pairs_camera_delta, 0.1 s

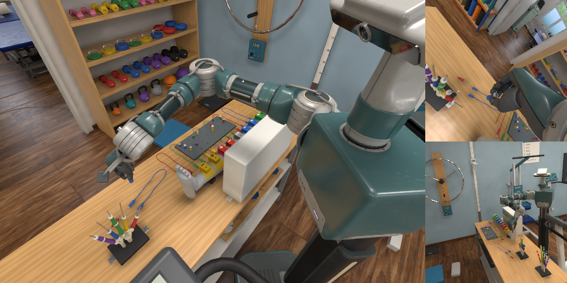R -275 110 691, 8 67 74, -90 -27 34, 4, tips 15 36 124, 21 55 126, 4 56 126, -13 49 122, -28 51 109. Base. Camera 1577, -1 -73 -68

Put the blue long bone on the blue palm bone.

position x=-20 y=+25 z=-44 rotation rx=-0.1 ry=-4.3 rz=-4.1 grip=-4 thumb thumb_x=+2 thumb_y=+11 thumb_z=-3 index index_x=-1 index_y=-8 index_z=-2 middle middle_x=+1 middle_y=-4 middle_z=-2 ring ring_x=+0 ring_y=+0 ring_z=+0 little little_x=+0 little_y=+0 little_z=+0 | base forward=+0 left=+0 turn_left=+0.0
